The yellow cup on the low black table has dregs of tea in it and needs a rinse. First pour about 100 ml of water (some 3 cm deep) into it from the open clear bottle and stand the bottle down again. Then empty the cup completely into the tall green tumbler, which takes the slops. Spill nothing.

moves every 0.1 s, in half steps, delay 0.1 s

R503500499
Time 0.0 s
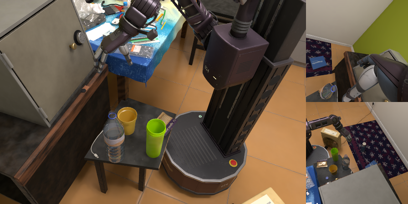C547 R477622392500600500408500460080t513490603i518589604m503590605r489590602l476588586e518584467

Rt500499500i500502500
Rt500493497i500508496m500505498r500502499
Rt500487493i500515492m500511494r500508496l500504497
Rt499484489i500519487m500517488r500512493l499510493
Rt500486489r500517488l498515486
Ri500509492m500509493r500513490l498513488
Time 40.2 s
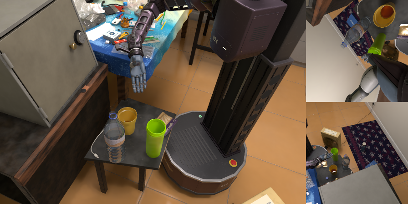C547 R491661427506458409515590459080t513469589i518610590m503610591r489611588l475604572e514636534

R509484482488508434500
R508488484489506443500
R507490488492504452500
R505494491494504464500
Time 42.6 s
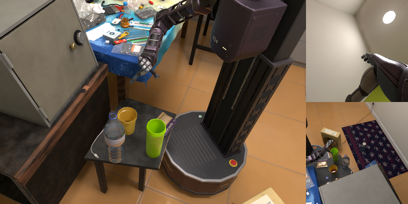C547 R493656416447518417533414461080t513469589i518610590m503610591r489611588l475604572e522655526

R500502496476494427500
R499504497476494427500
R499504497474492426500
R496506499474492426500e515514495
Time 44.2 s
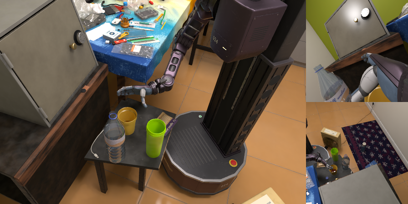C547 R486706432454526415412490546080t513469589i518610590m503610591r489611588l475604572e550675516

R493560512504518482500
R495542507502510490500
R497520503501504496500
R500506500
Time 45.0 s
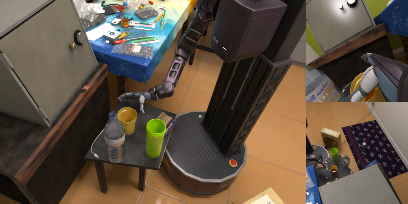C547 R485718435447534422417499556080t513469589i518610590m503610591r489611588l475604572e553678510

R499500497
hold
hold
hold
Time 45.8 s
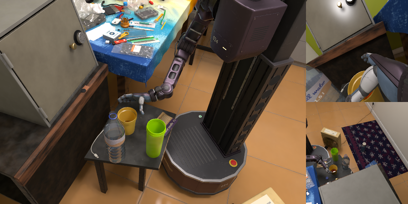C547 R484722436448533422417499555080t513469589i518610590m503610591r489611588l475604572e553678509

R490572505
R490570498t500503503i500495504m500495504r500494505l501497503
R491560495t500504504
R494548493501502498500t500508507i500490508m500490508r500489508l501495505
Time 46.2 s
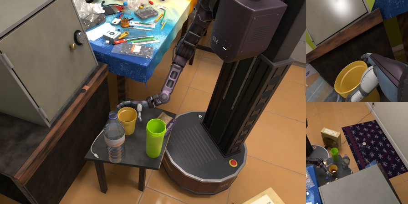C547 R482738436448534422417500555080t513471591i518606593m503607594r489607592l476600576e549680498

R496538494t500510507i500495504m500496504r500494504l501496504
R498528495i500494504m500495503r500494504
R499514497t500501501i500497501m500499500
Ri500495502m500497501
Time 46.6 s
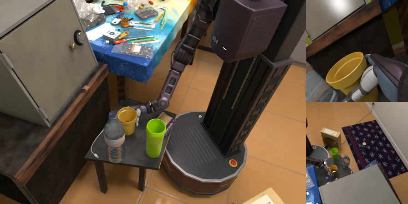C547 R481744436447534422417500556080t513480598i518600598m503601598r489600597l477596580e547680492

Rt500499499i500499501m500498502
Rt500501500i500501500m500500501r500497502l500497503
Rt500505502i500498501m500499501r500496502l500496503
Rt500503502i500495503m500495503r500494503
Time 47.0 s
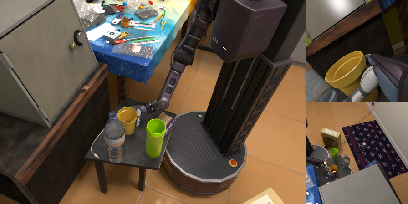C547 R481744436447534422417500556080t513480597i518598599m503600600r489597598l477594581e547680491

Rt500504502r500494503l500496503
Rt500503502i500497502m500495503l500496503
Ri500496503m500495503r500496501l500495504
Rt500502502i500496503m500495503r500496501l500495503
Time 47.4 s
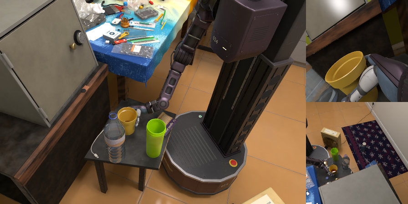C547 R481744436447534422417500556080t513484600i517593602m503594603r490591602l477589585e547680491

Rt500503502i500495503m500495502r500494500
Rt500505502i500494502m500494500r500494500
Ri500499500m500495500r500495500
Rt500501500i500502499m500495500r500495500
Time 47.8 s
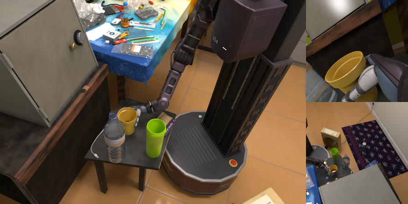C547 R481744436447534422417500556080t513487602i517587605m503587605r490583602l477585587e547680491

Rm500494500r500494500
Ri500503499r500495500l500503498
Rt500499500m500495500r500501500
Rm500495500l500503498
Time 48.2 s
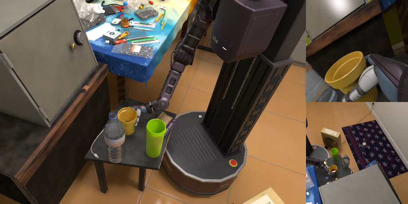C547 R481744436447534422417500556080t513487602i517590603m503581605r490579602l477586586e547680491

Rm500499500r500501500l500503498
Rt500507502i500497501
Rt500510502i500496501m500499500r500499500
Rt500508502m500497500
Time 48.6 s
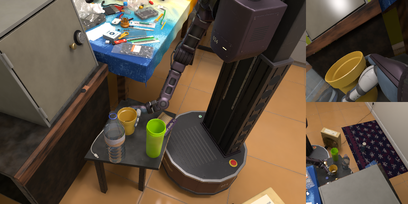C547 R481744436447534422417500556080t513488603i517590604m503581605r490580602l477590584e547680491

Rt500508503i500494502m500490500r500498500
Rt499509503i500493502m500488500
Rr500497501
Ri500496501m500490500
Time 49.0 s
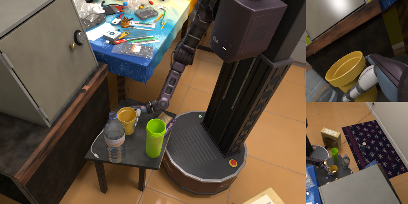C547 R481744436447534422417500556080t513489603i517584605m503580605r489580602l477590584e547680491

Ri500498501
R501492498r500499500
R501482498
R501470498i500494501
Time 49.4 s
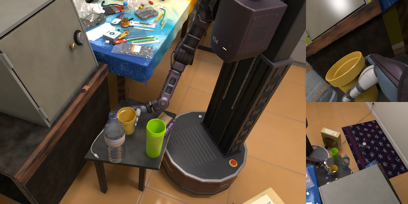C547 R481743436447534422417500556080t512488603i517587605m503580605r489580602l477590584e548680493

R500462500e503496537
R500464500
R503474499t500512503i500498500
R501486498
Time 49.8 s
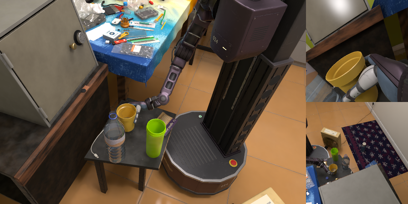C547 R481736436447535422417500556080t512489603i517583605m503580606r489580602l477590584e549680499

hold
hold
hold
R501484498
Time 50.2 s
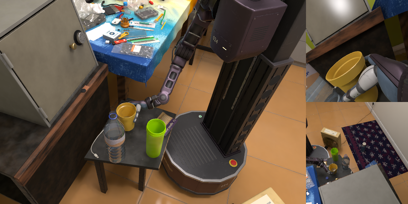C547 R481735436447534422417500556078t513491604i517584605m503580606r489580602l477590584e549680500

R503466497
R505444493500494500500
R507426486501488503500
R512418479508480507500
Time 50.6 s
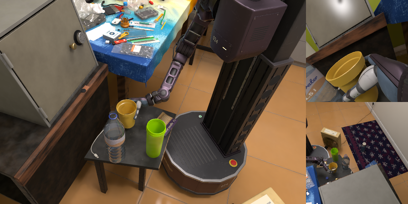C547 R482727435449535421416500554078t513491604i517584605m503580606r489580602l477590584e551679504

R516420474515474512500e483482545
R517434470520472516500e474482535
R517450470521474518500
R517460472520476520500
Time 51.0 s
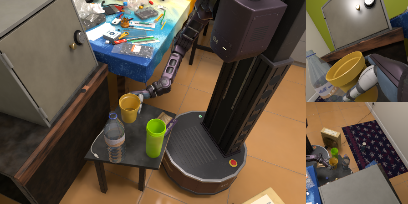C547 R485712429461540417408487538078t513491604i517584605m503580606r489580602l477590584e548676513

R514464473519476522500
R514470473519476524500
R516474474520478527500
R516476474518480526500
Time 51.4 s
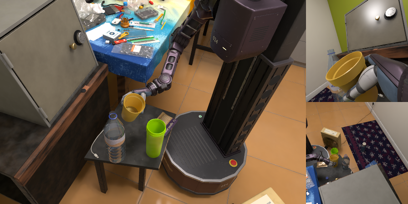C547 R489705423468548418408465516078t513491604i517584605m503580606r489580602l477590584e543673516

R515480476518480526500
R515482476517480528500
R515484476517480528500
R516486474517480530500
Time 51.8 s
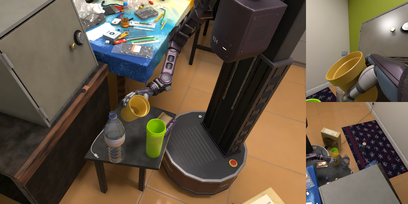C547 R492702419470552420414449500078t513491604i517584605m503580606r489580602l477590584e541672516

R516488474514482531500
R516494474514486531500
R515498478513490528500t499509502i500497501r500498500
R512498485512494526500
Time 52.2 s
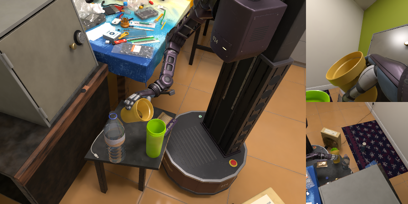C547 R495700413467554422428433484079t513491604i517584605m503580606r489580602l477590584e539672514

R507500492509498522500
R505498498508500520500
R505498498507500515500
R505498498506500513500
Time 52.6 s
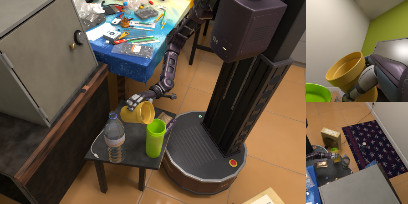C547 R496700412460554426440424477078t513490603i517583605m503580606r489579602l477590584e538673512

R503498497504500512500
R503498499505500510500
R503498499505500510500
R504498500505500510500
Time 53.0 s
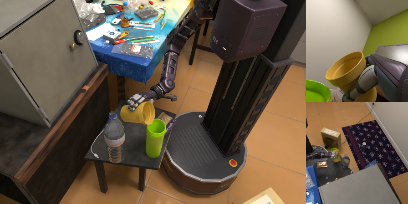C547 R496699412455553428447419474078t513490603i517583606m503579606r489579602l477590584e539673512

R505496498505500510500
R503496497505500510500
R503496497505500510500
R503496497505500510500
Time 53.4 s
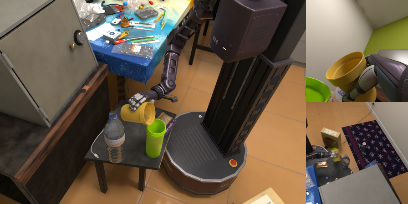C547 R497699412452552429452417472078t513490603i517583606m503579606r489579602l477590584e539673512

R505496498503500510500
R504496500505500510500
R505496498505500510500
R503496497505500510500
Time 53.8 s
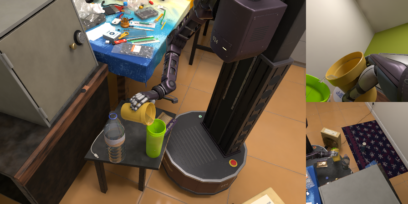C547 R497698412448550431459414469078t513490603i517583606m503579606r489579602l477590584e539673512

R505496498505500510500e494498498
R505496498505500510500
R505496498505500510500
R503496497505500510500
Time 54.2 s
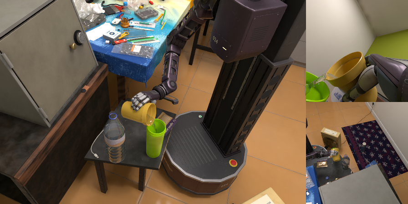C547 R498697411444549433464413466078t513490603i517583606m503579606r489579602l477590584e539673511

R505496498504500512500
R505496498502500511500
R506496496503500510500
R506496496505500510500
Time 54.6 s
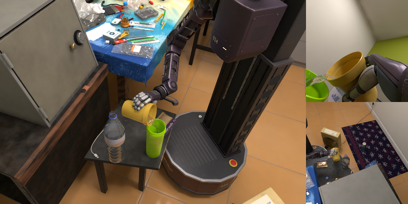C547 R499696411441546434471411464078t513490603i517583606m503579606r489579602l477590584e539673511

R506496496505500510500
R505496498505500510500
R505496498505500510500t498510503m502491500r500499500
R508494496504500512500
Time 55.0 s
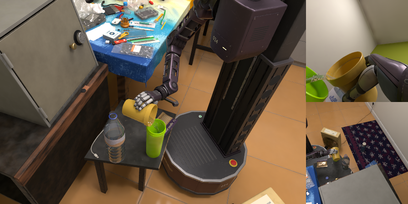C547 R500696411437544436478411461079t513489603i517583606m503580606r489579602l477590584e539674511

R508492495506500513500
R510492495509500516500
R511492493509500521500
R515492493510500525500
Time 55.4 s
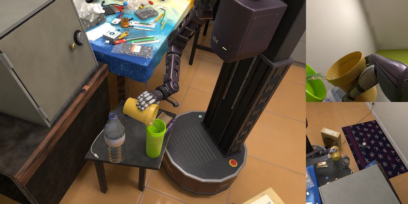C547 R501694410433540438487411456080t512489603i517583605m504580606r489579602l477590584e540674511

R518490492512500530500
R523490489513500533500
R526490488513500535500
R525494490513500533500
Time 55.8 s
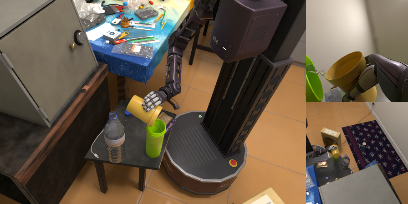C547 R505692408425530441506415448080t512489603i517583605m504580606r489579602l477590584e541675510

R522494491513500528500
R516496491509498521500t500511503i500498501m500491499e495500496
R511498493506498513500e493498495
R506500496
